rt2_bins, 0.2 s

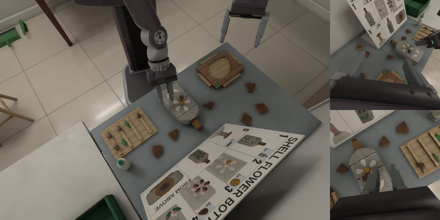R 491 55 92, 53 5 -84, 9 -100 0, 29. L 413 311 245, 72 -34 -60, -52 -84 -16, 94. Base. Camera 780 1 675, -39 6 -92, 20 98 -2

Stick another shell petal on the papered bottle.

0 131 104 126 127 132 157 176 128 128 128 128 128 128 0 128 128 128
